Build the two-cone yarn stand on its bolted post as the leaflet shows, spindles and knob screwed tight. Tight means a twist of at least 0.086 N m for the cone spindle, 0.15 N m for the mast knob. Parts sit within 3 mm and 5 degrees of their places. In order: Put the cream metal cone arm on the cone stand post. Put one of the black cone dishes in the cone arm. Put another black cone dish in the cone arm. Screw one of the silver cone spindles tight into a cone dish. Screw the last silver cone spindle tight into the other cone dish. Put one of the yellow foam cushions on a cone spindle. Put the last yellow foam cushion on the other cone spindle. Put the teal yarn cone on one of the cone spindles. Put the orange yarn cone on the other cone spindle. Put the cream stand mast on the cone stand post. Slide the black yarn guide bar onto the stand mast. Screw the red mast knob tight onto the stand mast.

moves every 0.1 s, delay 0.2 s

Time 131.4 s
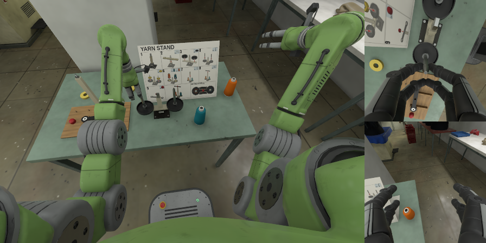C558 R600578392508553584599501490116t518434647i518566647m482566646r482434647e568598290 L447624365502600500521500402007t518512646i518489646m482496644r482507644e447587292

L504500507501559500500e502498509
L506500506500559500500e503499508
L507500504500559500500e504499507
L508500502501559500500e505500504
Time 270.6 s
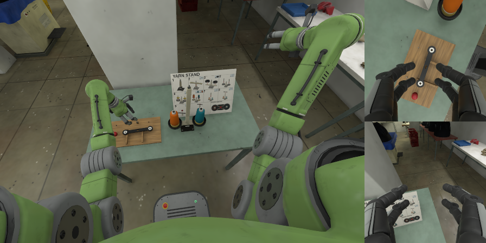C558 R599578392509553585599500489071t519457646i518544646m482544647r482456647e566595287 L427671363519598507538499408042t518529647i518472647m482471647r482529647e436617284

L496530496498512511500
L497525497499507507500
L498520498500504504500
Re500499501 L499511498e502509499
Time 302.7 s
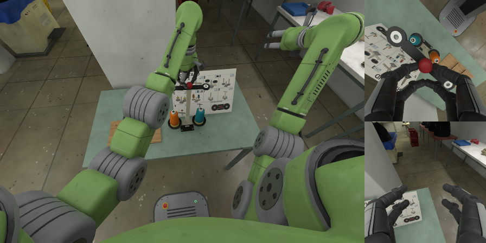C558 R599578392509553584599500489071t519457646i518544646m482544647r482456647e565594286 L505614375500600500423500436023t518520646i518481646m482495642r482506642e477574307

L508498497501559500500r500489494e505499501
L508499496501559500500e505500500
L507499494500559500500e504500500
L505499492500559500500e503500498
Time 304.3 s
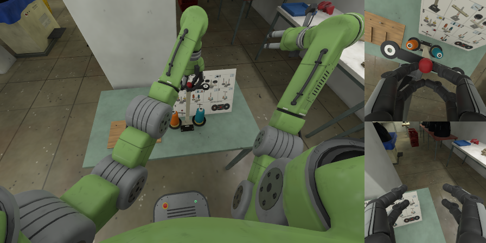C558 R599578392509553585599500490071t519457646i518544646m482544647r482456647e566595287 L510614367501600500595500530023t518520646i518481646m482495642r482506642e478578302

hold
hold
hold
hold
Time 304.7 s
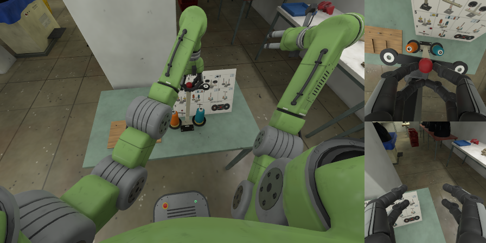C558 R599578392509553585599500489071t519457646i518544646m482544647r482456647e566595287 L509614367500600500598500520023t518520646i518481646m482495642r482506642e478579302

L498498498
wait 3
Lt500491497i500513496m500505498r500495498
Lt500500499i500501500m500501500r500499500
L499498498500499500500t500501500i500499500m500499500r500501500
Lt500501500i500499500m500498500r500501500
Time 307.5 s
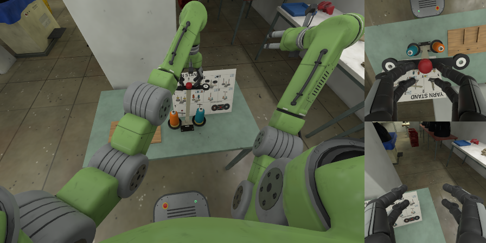C558 R599578392509553585599500489071t519457646i518544646m482544647r482456647e565595287 L508614376499600500400499494042t518529646i518471647m482472646r482528647e478570307

L492499493500444500500e496503496
L493499492500444500500e497502496
L495499491500443500500e497502496
L496499490500443500500e498503494
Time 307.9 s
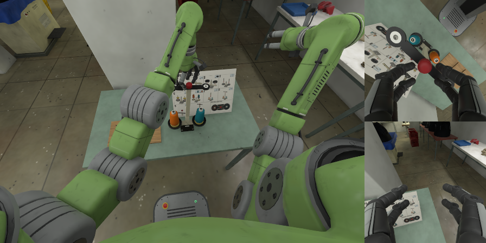C558 R599578392509553585599500490071t519457646i518544646m482544647r482456647e566595287 L505614374499600500439500421042t518529646i518471647m482472646r482528647e476572305

L498499490500443500500e499503495
L501499490500443500500e500502495
L502500490500443500500e501502496
L504499491500443500500e501501496
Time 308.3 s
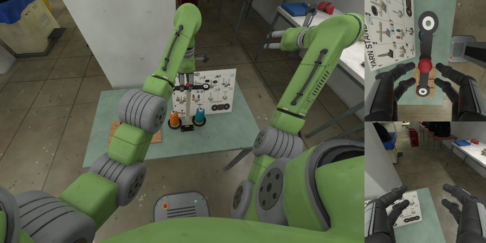C558 R599578392509553585599500490071t519457646i518544646m482544647r482456647e566595287 L504614371499600500520500402042t518529646i518471647m482472646r482528647e475573303

L505500492500443499500e502501497
Re500501501 L506499494500447499500e502496497
L503500495500467500500e502496500
Le501498501
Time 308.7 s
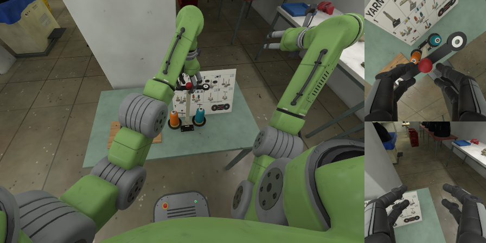C558 R599578392509553585599500489071t519457646i518544646m482544647r482456647e566595287 L506614368500600500587500450042t518529646i518471647m482472646r482528647e475574300

hold
L499499499
L499499499500500500500t500498500i500503500m500502500r500497500
Lt500492500i500509500m500508500r500492500
L499499499t500488500i500512500m500512500r500488500
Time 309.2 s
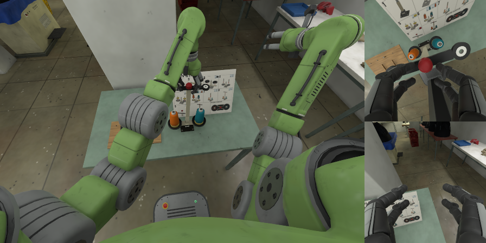C558 R599579392509553585599500489071t519457646i518544646m482544647r482456647e566596287 L507615367500600500595500468042t518529646i518471647m482472646r482528647e476574300

Lt500497499i500505499m500504499r500495499
Lt500491496i500515494m500514495r500485494
Lt500482492i500527487m500524489r500475488
Lt500477490i500532484m500529486r500472486
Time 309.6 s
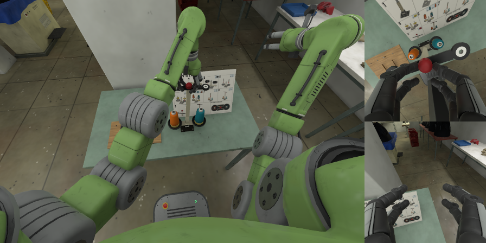C558 R599579392509553585599500489071t519457646i518544646m482544647r482456647e566596287 L507614368500600500595500468027t518521647i518478647m482481646r482519647e476573300

Li500531485m500518491r500482491
Lt500476490i500532485m500517492r500484492
hold
Lt500477490m500517491
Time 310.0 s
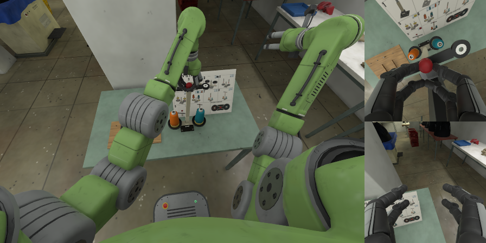C558 R599579392509553585599500489071t519457646i518544646m482544647r482456647e566596287 L507615368500600500595500468023t518520645i518481645m482494641r482505640e476573300

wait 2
Lt500479491m500516492
hold
Li500532485m500515492r500485492
L498499498500504500500
L495499500500525500500
L492499502500547500500t500480492i500531486r500486493
L492499504500556500500m500514492
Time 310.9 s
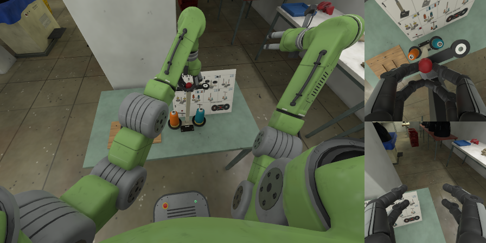C558 R599579392509553585599500489071t519457646i518544646m482544647r482456647e566596287 L507615367500600500594500466023t519519646i518480646m482494642r482505641e476573300

L493499506500558500500i500530486
L495499507500559500500i500529487m500514493e500502510
L498498507500559500500m500513493r500487493e501498509
L500498507500559500500e501497509
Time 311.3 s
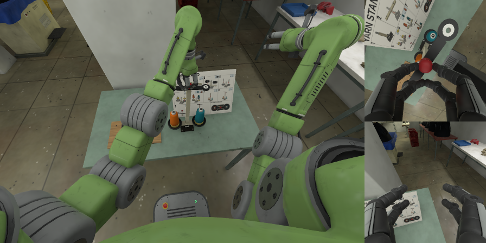C558 R599579392509553585599500489071t519457646i518544646m482544647r482456647e566596287 L504615370499600500543500410023t519520646i518481646m482494642r482505641e475577303

L501499507500559499500e502497508
L502499506500558499500t500481492i500528488m500512494r500488494e502496507
L504498504500559500500e504496507
L506498503501559500500i500527488r500489494e505497505
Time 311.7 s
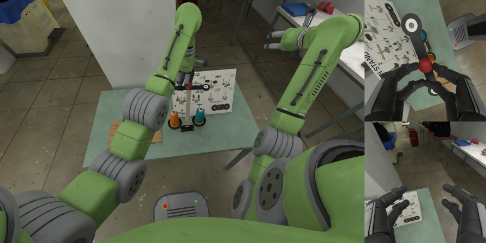C558 R599578392509553585599500489071t519457646i518544646m482544647r482456647e566595287 L504614374499600500457499410023t519519646i518481646m482494642r482505641e476575306

L507498502501559500500m500511494e505498504
L508498500500559500500e505498503
Re501499502 L508499498500559500500e505500503
L508499496500559500500e505500500
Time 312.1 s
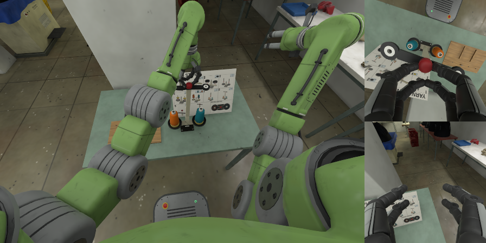C558 R599578392509553585599500489071t519457646i518544646m482544647r482456647e566595287 L507614376499600501403499476023t519519646i518480646m482494642r482505641e478573307

L507498493500559500500e504500499
L505498492500559500500e503501497
L504498491500559500500e502501497
L503498490500559500500e502500496
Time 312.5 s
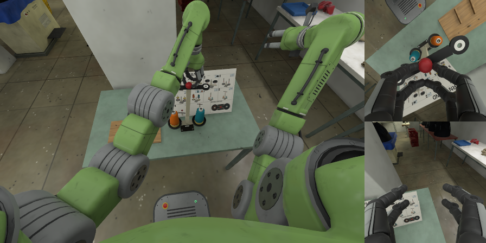C558 R599578392509553585599500489071t519457646i518544646m482544647r482456647e566595287 L511614375500600501427499568023t519519646i518480646m482494642r482505641e480573307

L501499489500559500500e501502496
L499499489500559500500e500503495
L497499489500559500500e498502496
L495499490500559500500e498502496
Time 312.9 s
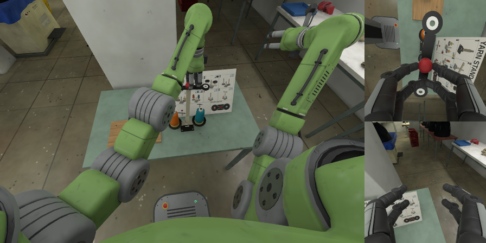C558 R599578392509553585599500489071t519457646i518544646m482544647r482456647e566595287 L513614371501600501507499600023t519519646i518480646m482494642r482505641e480575304

L493499491500559501500e497503497
L491499492500559501500e497505498
L491498494500554500500
L494498497500534500500
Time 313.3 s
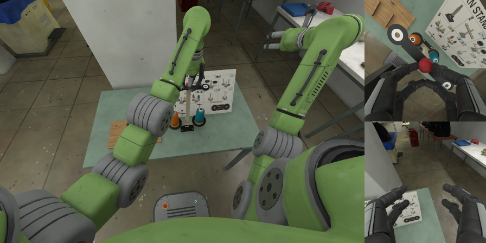C558 R599578392509553585599500490071t519457646i518544646m482544647r482456647e566595287 L511614368500600500582500558023t519519646i518480646m482494642r482505641e478578302

hold
L499499498500502500500
hold
hold
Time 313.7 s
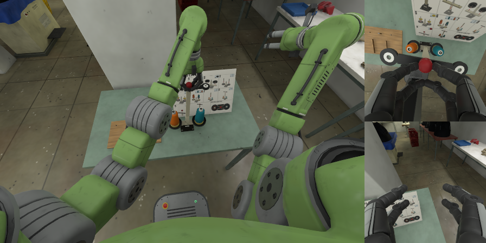C558 R599578392509553585599500490071t519457646i518544646m482544647r482456647e566595287 L509614367500600500598500520023t519519646i518480646m482494642r482505641e478578302

L499499498500499500500t500486495i501521492m500509496r500492496
Lt500495499i500507498m500503499r500497499
L499499499500499500500t500501500i500499500m500499500r500501500
Li500499500m500499500r500501500
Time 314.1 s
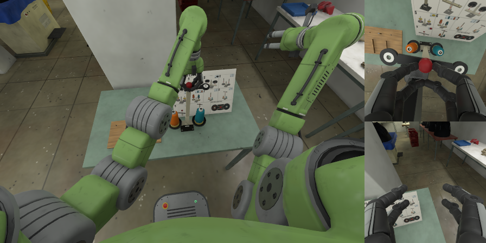C558 R599578392509553585599500489071t519457646i518544646m482544647r482456647e566595287 L509614367500600500598500520023t519520646i518480646m482494642r482505641e478578302

Lt500501500i500499500m500498500r500501500
L499498498500498500500t500502500i500498500m500498500r500502500
L500499498500490500500t500506500i500495500m500492501r500508501
L502499499500479500500t500508500i500493500m500485503r500516503
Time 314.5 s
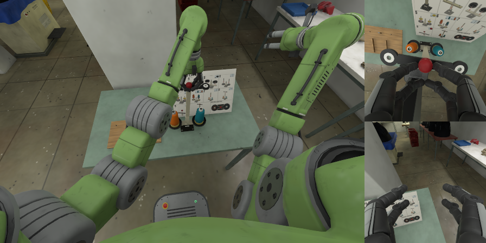C558 R599578392509553585599500489071t519457646i518544646m482544647r482456647e566595287 L509614368500600500598500521028t519522646i518478647m482492642r482507642e478578302

L504499501500463500500t500505500i500495500m500485503r500517504
L505499503501450500500t500501500m500488503r500513503
L505500504501444500500
L504499505500443500500m500496501r500504501e503491505
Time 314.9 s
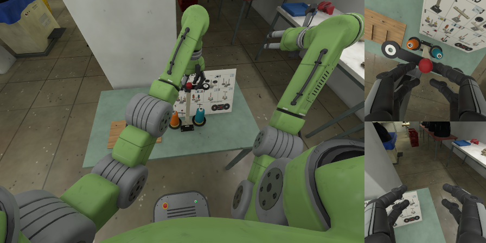C558 R599578392509553585599500489071t519457646i518544646m482544647r482456647e566595287 L511614368500600500580500559042t519529647i518472647m482477645r482523645e479574302

L502498506500443499500e503496507
L499499507501443500500e502498507
L497499508501443500500e501496507
L496499507501443500500e500496507
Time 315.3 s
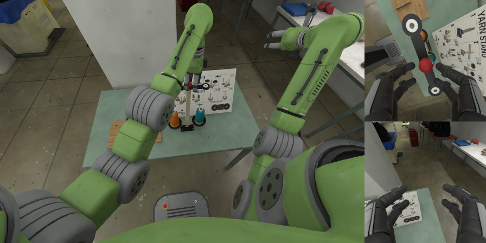C558 R599578392509553585599500489071t519457646i518544646m482544647r482456647e566595287 L513613371500600500518500598041t519528647i518471647m482472647r482528646e479571304

L495499505501443500500e499498506
L494500504500443499500e499501505
L492499504500444499500e497500505
L490499502500444500500e497499503
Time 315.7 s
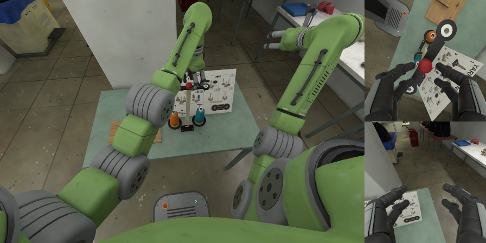C558 R599578392509553585599500489071t519457646i518544646m482544647r482456647e566595287 L512614375499600500437499578041t519528647i518471647m482472647r482528647e480570306

L490499500500443500500e496500501
L490499498500443500500e496502499
L490499496500443500500e496503498
L491499494500443500500e496503497
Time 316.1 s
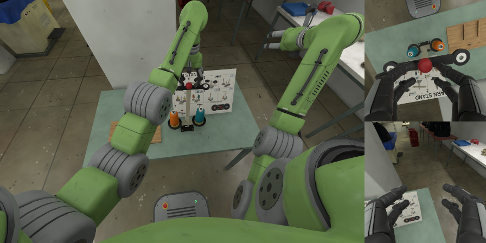C558 R599578392509553585599500490071t519457646i518544646m482544647r482456647e566595287 L508614376500600500400500504041t519528647i518471647m482472647r482528647e478570307

L492499492500443500500e496504496
L493499491500443500500e497503495
L495499491500443500500e497502495
L496499490500443500500e498502495
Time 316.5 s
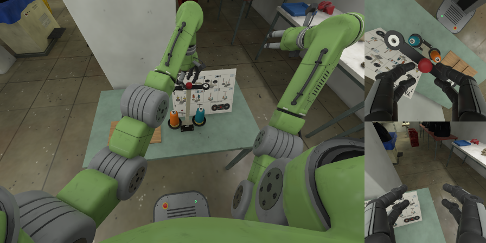C558 R599578392509553585599500490071t519457646i518544646m482544647r482456647e566595287 L505613375499600500432500427041t519528647i518471647m482472647r482528647e476572306

L498500490500443500500e499502495
L501500490500443500500e500502496
L503499490500443500500e501502496
L504499491500443500500e502501496
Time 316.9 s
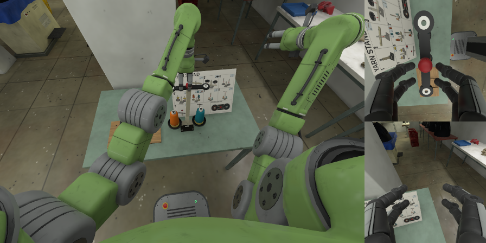C558 R599578392509553585599500490071t519457646i518544646m482544647r482456647e566595287 L504614371499600500521500402041t519528647i518471647m482472647r482528647e475573302

L505499492500443500500e502499498
L506499494500447499500e503498499
L504500496500466499500
L500500498500488500500
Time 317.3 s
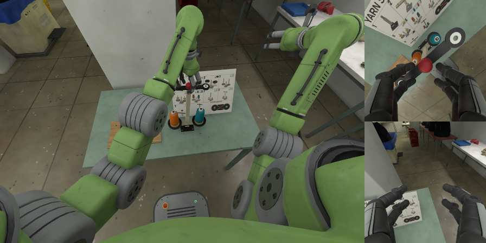C558 R599578392509553585599500489071t519457646i518544646m482544647r482456647e566595287 L506614368500600500588500452041t519528647i518471647m482472647r482528647e476574300

hold
hold
Lt499497500i500503500m500503500r500497500
Lt499492500i500509500m500508500r500492500
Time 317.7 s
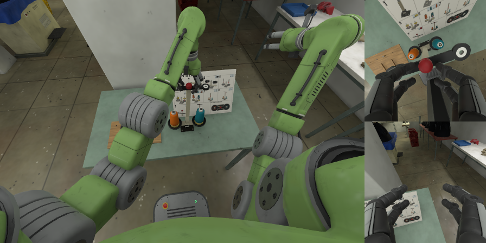C558 R599579392509553585599500489071t519457646i518544646m482544647r482456647e566595287 L507615368500600500595500470041t519528647i518471647m482472647r482528647e476573300

Lt500491500i500509500m500509500r500491500
L499499498t500494498i500510497m500510497r500491497
Lt500486495i500521492m500521492r500480492
Lt500478490i500532485m500529486r500471486
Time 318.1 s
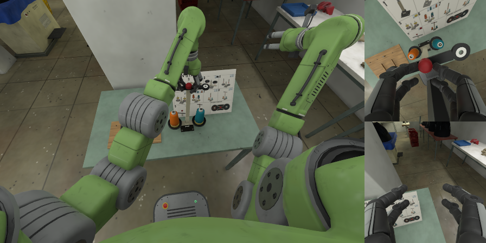C558 R599579392509553585599500489071t519457646i518544646m482544647r482456647e566595287 L507614368500600500595500470027t518521647i518478647m482481646r482519646e476573300

L498498499500504500500t500477490i500532485m500524488r500475488
L495498500500524500500t500476489i500533484m500517491
Re500499501 L493498501500546500500r500483492e499511507
Re500498501 L492499503500557500500e499511508
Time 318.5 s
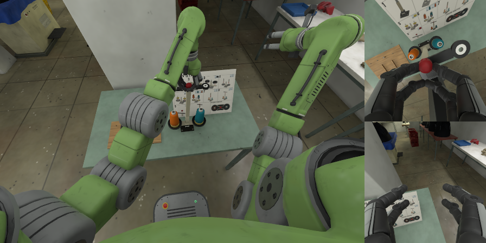C558 R599579392509553585599500489071t519457646i518544646m482544647r482456647e566595287 L506614368500600499590500456023t518520646i518481646m482495640r482505640e476574300

L493499506500559500500t500476490e499503508
Re500498501 L495498507500559500500e500499508
L497498507500559500500t500477491i500532485m500516492e500498508
L499499507500559499500t500478490i500531485r500485492e501497508
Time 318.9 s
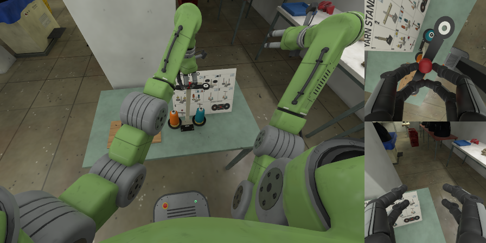C558 R599577392509553585599500490071t519457646i518544646m482544647r482456647e565594286 L504613371499600499524500403023t519519646i518480646m482494641r482505641e475575303

Re500499501 L501499507500559499500t500479491i500530486m500515493r500486493e502497508
Re500498501 L503498506501559500500t500480491i500529487m500513493r500488493e503498508
L504498505501559500500t500481492i500528488m500512494r500489494e504498507
Re500499501 L506499504500559500500i500527489r500489495e505497506
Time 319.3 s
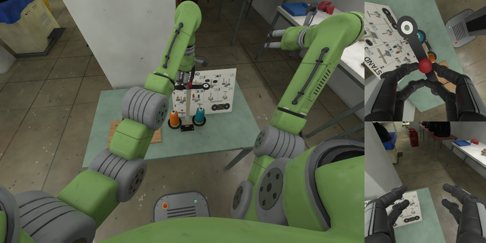C558 R599577392509553585599500489071t519457646i518544646m482544647r482456647e565594286 L504613374499600500449499414023t519519646i518480646m482494642r482505641e476574306

L507499502500559500500t499482493i500526489m500511495r500490495e505497506
Re500499501 L508498500500560500500m500510495e505499504
L508498498500560500500t500483493i501525489r500491495e505499502
Re500498501 L508498496500559499500t500483493e504500500
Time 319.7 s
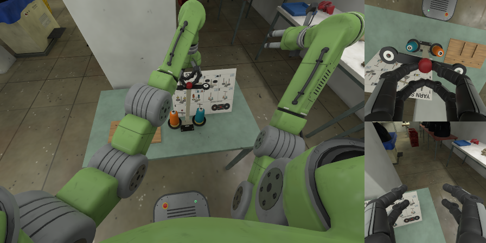C558 R599577392509553585599500489071t519457646i518544646m482544647r482456647e565593286 L508613376499600500401499485023t518519646i518480646m482494642r482505642e478573308

L507498494500559499500i501524490m500509496r500491496e504500499
L505499492500559500500i501524490e503500497
L504499490500559500500i501524490r500492496e502501496
L503499490500559500500e502502496
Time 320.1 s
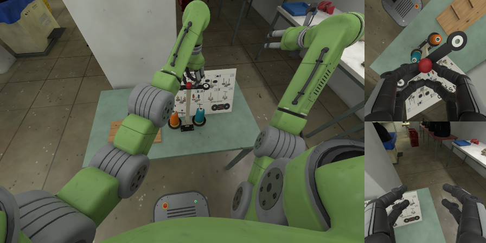C558 R599578392509553585599500490071t519457646i518544646m482544647r482456647e565593285 L511614375500600500426500568024t519519646i518480646m482494642r482506642e480573308

L501499490500559500500e501502495
L499499489500559500500e499501494
L497499489500559500500e498501494
Re500500501 L495499490500559500500e497502495
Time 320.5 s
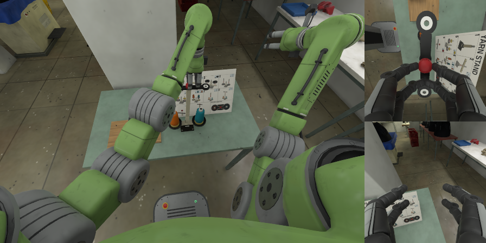C558 R599578392509553585599500490071t519457646i518544646m482544647r482456647e565594285 L513614372500600500506500600024t518519646i518480646m482494642r482506642e480575305

L493499491500559500500e497504496
L491499492500559500500e497508499
L491498494500555500500t500484494i501523491m500508496
L494498497500534501500
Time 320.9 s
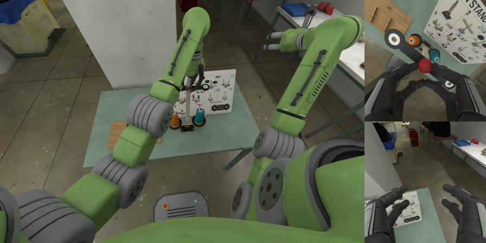C558 R599578392509553585599500490071t519457646i518544646m482544647r482456647e565594286 L510614368501600500587499549024t518519646i518480646m482494642r482506642e478578302

L498498498500512501500
L499499498500502500500
hold
hold
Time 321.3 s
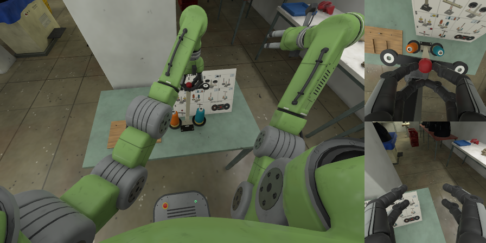C558 R599578392509553585599500490071t519457646i518544646m482544647r482456647e565593286 L509614367500600500598500520024t519519646i518480646m482494642r482506642e478578302

Lt500488495i501518493m500506497r500494497
L499498498500499500500t500496499i500506498m500502499r500498499
Lt500501500i500499500m500499500r500501500
Lt500501500i500499500m500499500r500501500
L499499498500499500500t500501500i500499500m500498500r500502500
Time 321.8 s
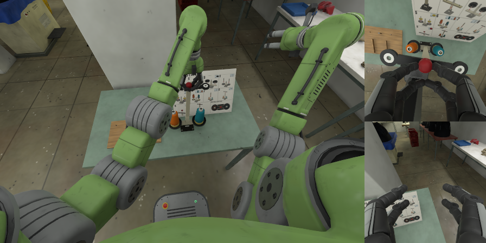C558 R599578392509553585599500489071t519457646i518544646m482544647r482456647e565593286 L509614367500600500598500521025t519520646i518480646m482494642r482506642e478578302

L499499498500497500500t500502500i500498500m500498500r500502500
L500499499500490500500t500505500i500495500m500492501r500508501
L502499499500480500500t500508500i500492500m500484503r500516503
L504500501500464500500t500505500i500495500m500484504r500516504
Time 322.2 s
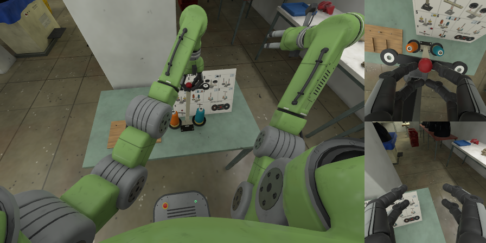C558 R599578392509553585599500490071t519457646i518544646m482544647r482456647e565593286 L509614367500600500597500523029t519522647i518477647m482492642r482508642e478578302

L505500503501450500500i500498500m500488503r500512503
L505499504501444500500r500507502
L504499505501444500500m500497501e503491505
L502499506500444500500m500498500e503496508
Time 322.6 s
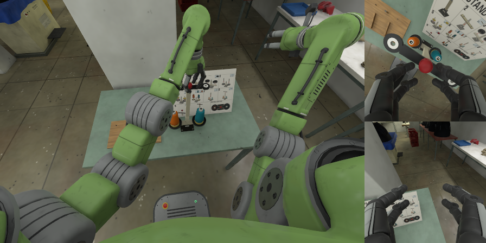C558 R599578392509553585599500489071t519457646i518544646m482544647r482456647e565593286 L511614369500600500574500568042t519529647i518471647m482475646r482524646e479575302

L500499507500443500500r500501500e502496508
L497498508501443500500e501496507
L496499507501443499500e500498507
L494499505501443499500e499498506
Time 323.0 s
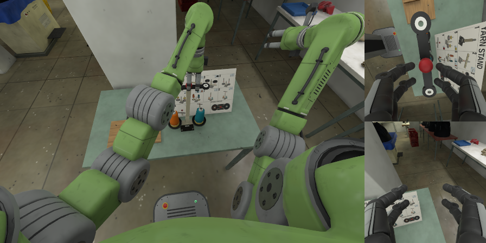C558 R599578392509553585599500489071t519457646i518544646m482544647r482456647e565593286 L513613372500600500497500600042t519529647i518471647m482472647r482528647e480571305

L493499504500444500500e498498505
L492499503500444500500e498499505
L491499502500443500500e497500503
L490499500500443500500e496501502
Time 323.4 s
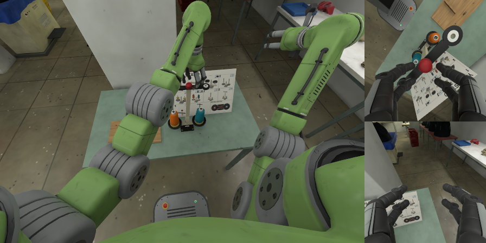C558 R599578392509553585599500490071t519457646i518544646m482544647r482456647e565593286 L511614375500600500423500563042t519529647i518471647m482472646r482528647e479570307

L490500498500443500500e496502500
L491500496501443500500e496503499
L491499494501443500500e496502497
L492499493500443500500e496502497
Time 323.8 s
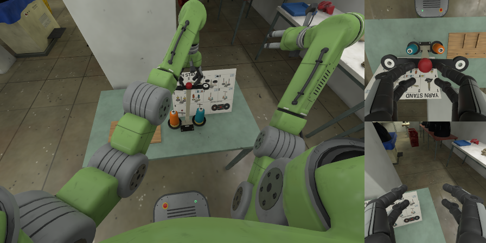C558 R599578392509553585599500490071t519457646i518544646m482544647r482456647e565593286 L507614376500600500401500483042t519529647i518471647m482472646r482528647e478571307

L493499492500444500500e496502497
L494499491500444500500e497503496
L496499490500443499500e498503495
L498499490500443500500e499502495
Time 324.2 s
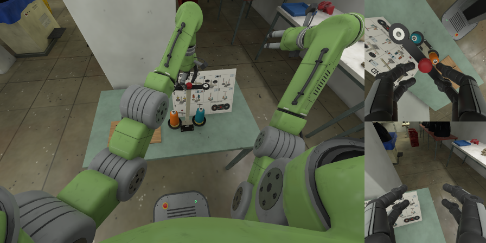C558 R599578392509553585599500490071t519457646i518544646m482544647r482456647e565593286 L505614374499600500448500414042t519529647i518471647m482472646r482528647e476572305

L500499489500443500500e500501495
L502500490500443500500e501502496
L504500491500443500500e502501497
L506499492500443500500e503500498
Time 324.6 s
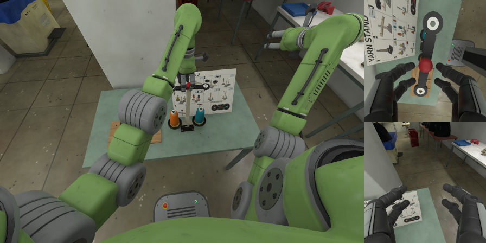C558 R599578392509553585599500490071t519457646i518544646m482544647r482456647e565593286 L504614370499600500541500409042t519529647i518471647m482472646r482528647e475574301

L506498494500447499500e503497498
L503500496500467499500
L500500498500488500500
hold
